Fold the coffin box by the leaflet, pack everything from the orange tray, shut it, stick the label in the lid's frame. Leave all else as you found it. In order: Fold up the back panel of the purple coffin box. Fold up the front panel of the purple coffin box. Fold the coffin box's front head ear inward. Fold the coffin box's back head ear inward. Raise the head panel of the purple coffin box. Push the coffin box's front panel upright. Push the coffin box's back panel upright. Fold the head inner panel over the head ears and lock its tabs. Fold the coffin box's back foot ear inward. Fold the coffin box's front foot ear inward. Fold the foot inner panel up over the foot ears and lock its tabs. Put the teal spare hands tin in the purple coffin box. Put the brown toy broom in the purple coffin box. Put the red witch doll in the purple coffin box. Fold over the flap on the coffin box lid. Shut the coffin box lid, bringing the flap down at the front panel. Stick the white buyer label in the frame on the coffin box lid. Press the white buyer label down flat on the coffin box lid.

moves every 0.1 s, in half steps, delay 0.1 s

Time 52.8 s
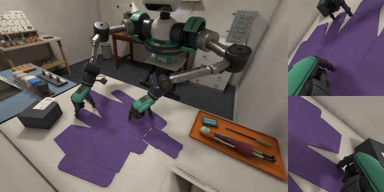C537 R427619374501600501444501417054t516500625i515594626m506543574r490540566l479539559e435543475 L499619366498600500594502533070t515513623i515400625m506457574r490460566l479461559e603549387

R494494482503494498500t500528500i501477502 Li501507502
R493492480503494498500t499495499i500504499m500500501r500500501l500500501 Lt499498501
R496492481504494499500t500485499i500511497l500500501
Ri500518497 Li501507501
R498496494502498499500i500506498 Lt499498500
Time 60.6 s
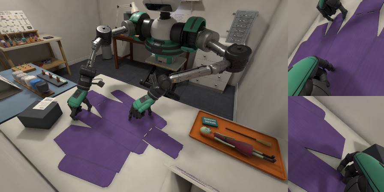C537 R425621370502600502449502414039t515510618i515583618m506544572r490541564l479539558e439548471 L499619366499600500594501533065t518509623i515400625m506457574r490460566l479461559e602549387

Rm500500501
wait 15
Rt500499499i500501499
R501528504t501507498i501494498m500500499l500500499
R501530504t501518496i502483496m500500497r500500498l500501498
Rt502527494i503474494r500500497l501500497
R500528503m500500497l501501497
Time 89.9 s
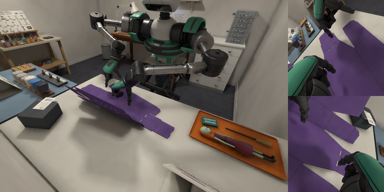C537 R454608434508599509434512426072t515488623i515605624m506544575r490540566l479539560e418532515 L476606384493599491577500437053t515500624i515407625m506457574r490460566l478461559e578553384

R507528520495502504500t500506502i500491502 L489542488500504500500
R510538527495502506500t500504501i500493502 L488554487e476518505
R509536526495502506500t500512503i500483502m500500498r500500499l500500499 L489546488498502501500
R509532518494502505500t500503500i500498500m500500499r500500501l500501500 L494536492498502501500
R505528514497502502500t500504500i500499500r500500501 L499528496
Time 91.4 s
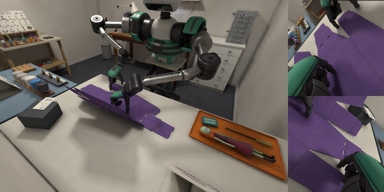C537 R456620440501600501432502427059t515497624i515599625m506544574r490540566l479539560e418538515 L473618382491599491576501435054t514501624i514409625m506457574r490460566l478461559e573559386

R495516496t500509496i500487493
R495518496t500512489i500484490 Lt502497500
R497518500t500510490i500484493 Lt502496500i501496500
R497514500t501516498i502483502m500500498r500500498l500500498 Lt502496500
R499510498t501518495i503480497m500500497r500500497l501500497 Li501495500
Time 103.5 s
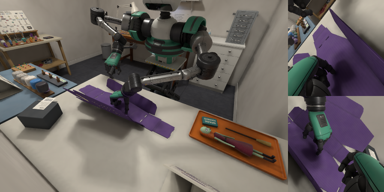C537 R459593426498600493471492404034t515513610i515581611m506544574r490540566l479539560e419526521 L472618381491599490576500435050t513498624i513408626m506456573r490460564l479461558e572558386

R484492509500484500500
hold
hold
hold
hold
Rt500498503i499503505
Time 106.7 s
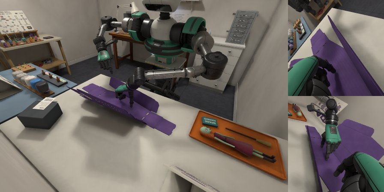C537 R451596443526595481521475405021t515522624i515572625m506543575r490540567l479539560e426541557 L476618388493599491576500435053t515499625i515407626m506456574r490460566l478461559e577558385

R504514499 L493536473500498500500
R502508499 L502534486
Lt496500500i499502500
Lt496500500
Lt495500499i498503500
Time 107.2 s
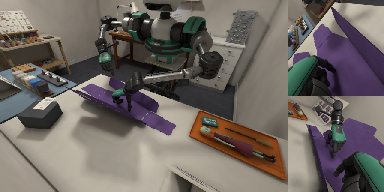C537 R452598443526595481521475405021t515522624i515572625m506543575r490540567l479539560e426541556 L475618386493599491577500436054t518500625i516405625m506456574r490460566l478461559e575558385

hold
Lt494500500
R497500492 Lt494500500i499504501
Lt493499500i498505501
Li499505501
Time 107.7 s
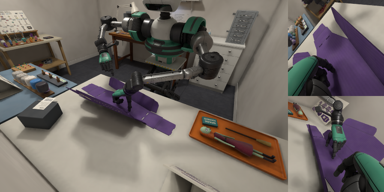C537 R452598443526595481521475405021t515522624i515572625m506543575r490540567l479539560e426541556 L475618386493599491577500436054t518500624i515405625m506456574r490460566l478461559e575558385

Lt492499500
hold
Lt491499500i501506501
R496512495
R494530495502498499500 Lt490499500
R491548492502496499500 Li502506501
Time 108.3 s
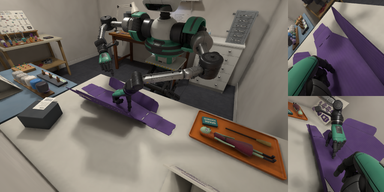C537 R452600443526595481521475405021t515522624i515572625m506543575r490540567l479539560e425541555 L475618385493599491577500436055t514500624i514405625m506456574r490460566l478461559e575558385

R490554487 Lt493499500
R491548484500494503500e490508473 Lt495498500i502507501
R491534482499484508500 Lt498498500
R491518482500474513500 Lt499497500i501508501
R492504479499466516500 Lt500497500
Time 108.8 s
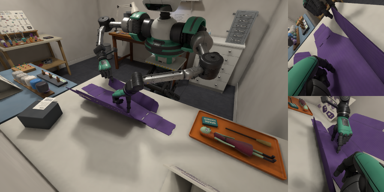C537 R450609440523596484535476409021t515521624i515572625m506543575r490540567l479539560e422542548 L475619385492599491577501436055t511501624i515405625m506456574r490460566l478461559e575558385

R492500479498464517500 Lt501497500
R493498480498462517500 L505532494i501509502
R493498480498462517500 Lt502496501
R493496480500462517500 Lt503496501
R493498480499464516500 Li501510501
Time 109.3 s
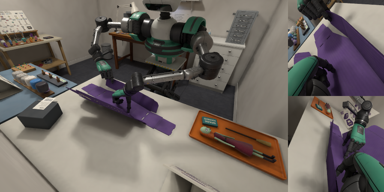C537 R448609437514598488563482425022t515521624i515572625m506543575r490540567l479539560e419541538 L474618385491599491577501436055t511501624i515405626m506456574r490460566l478461559e575558385

R492496479498462514500 Lt504496501
R490496477498462511500 Lt504495501
R491496474499460508500t499501500e494494445 Li500511501
R491496472498460507500e496494441 Lt505495501
R490496470498458507500e498496437 Lt505494501
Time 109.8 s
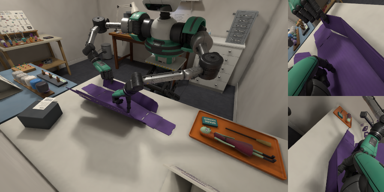C537 R446607432508599489586487450022t516521625i515572625m506543575r490540567l479539560e418540526 L474618385491599491576501435056t512501624i515405625m506456574r490460566l478461559e575558385

R491496472499458506500t498502500 Lt506494501
R493496470502460503500 Li500512500
R497496470508460501500 Lt507493501
R499498468513460500500t497501499
R501498467516460501500 Lt508492501i500512501
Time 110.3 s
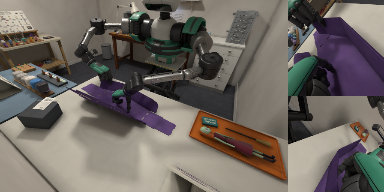C537 R445605425509600497599491485021t517522624i514573625m506543575r490540567l479539560e419540508 L474618385492599491576501435054t513501624i515407625m506456574r490460566l478461559e575558385

R502500469517462500500t496501499
R502500469517462500500i501499500e534498405
R500500470518460501500i501499500 Lt508493501
R501500474514468502500i501499500 Li501507501
Rt495501500 Li501505501
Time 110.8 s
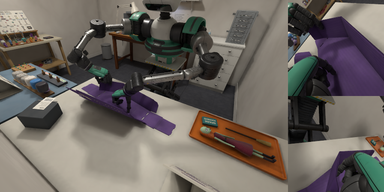C537 R445604419507599512599491513021t516522624i514572625m506543575r490540567l479539560e427541486 L474618384491599491576501435050t514500624i514412625m506456574r490460566l478461559e575558385

R502506503504490499500 Lt508493501i502503501
R508512521508486494500 Li502502501
R517516530511492492500 Li502501501
R526520528510510490500t494502500
R526516521506520491500 Li501499501
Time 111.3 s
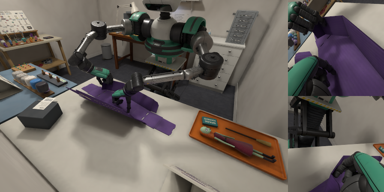C537 R448606424511598517598487515022t516519625i515569625m506543575r490540567l479539560e427543487 L474618384491599491576501435050t515499624i515411626m506456574r490460566l478461559e575558385

R516510511i501503500 Li501499501
R498502507502512499500t496505499 Lt507495501i501498500
R481496512501524502500t498506499i500503501e483484540 Li502497500
R473494517500536503500t499506499 Li502496500
R479492516498540504500 Lt506497501i501495500
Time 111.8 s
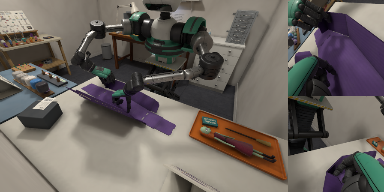C537 R447606428515598515599486492020t511523624i516573626m506543575r490540567l479539560e422541496 L475618384491599491577501436049t516497625i515411626m506456574r490460566l478461559e575558385

R490494513498540504500t501503500i499499500 Li502495500
R493492510498540504500t502502500 Li502494499
R494482512497536502500t503499500 Lt506499500i502493499
R498462514497528502500t503497500
R496440511494516502500e494472549 Lt505500500i501492499
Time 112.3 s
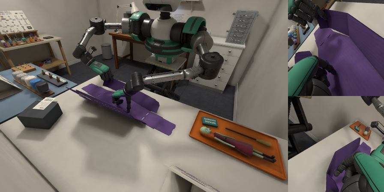C537 R446600432515599508593489464020t514523624i515573626m506543575r490540567l479539560e418539512 L475618384492599491577500436049t516497625i515410626m506456574r490460566l478461559e575558385

R488428504490506503500e497470537
R477438490481498502500 Lt505501500i502491499
R467464472472494503500 Li501494499
R460488460466492505500 Lt505501500
R457498452462492506500
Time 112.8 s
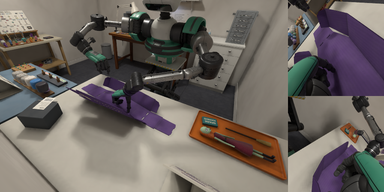C537 R441589428512599490594485468021t515522624i515573626m506543575r490540567l479539560e418536518 L474618384492599490577500436053t515499625i515404625m506456574r490460566l478461559e575558385

R459504451462488506500 Li501497499
R459510448463486507500e500512477 Lt505501500
R458520444467482509500 Li501498500
R457526442468480511500 Lt505501500
R459534441468478511500 Li501499500
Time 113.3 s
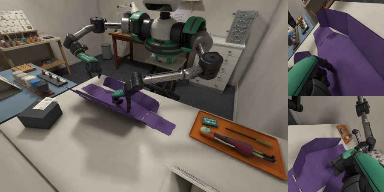C537 R430592413509591459598485489021t515522624i515573626m506543575r490540567l479539560e418540512 L474618384492599490577500436053t515499624i515404625m506456574r490460566l478461559e575558385

R459536441468476511500 Lt505502500
R460536440470476513500 Li501500500
R460536440471476511500
R459534438471476511500e532546426 Li500500501
R457536439470476513500e543546413 Li500501501
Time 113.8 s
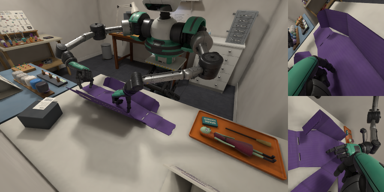C537 R421599399512580441599493511021t515522624i515573626m506543575r490540567l479539560e423549495 L474618384492599491576500436054t515499624i515405625m506456574r490460566l478461559e575558385

R467532452476482511500e540532426
R481518474e525512459
R493506490e506504488 Lt505502501
Li501501500
Li501502500
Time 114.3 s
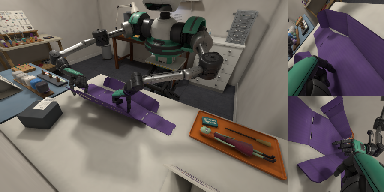C537 R417602393514573434598499519021t515522624i515573626m506543575r490540567l479539560e429554486 L474618385492599491576500435054t515500625i515406625m506456574r490460566l478461559e575558385

hold
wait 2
R499504498
hold
Lt505501499
hold
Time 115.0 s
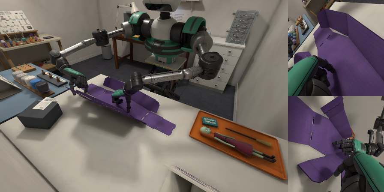C537 R417603393513574434598499519021t515522624i515573626m506543575r490540567l479539560e428554486 L474618385492599490576500435054t515500625i515406625m506456574r490460566l478461559e575558385

hold
R508520501500498500500 Li501502501
R515538506 Li501503501
R515550514
R511546514501502502500
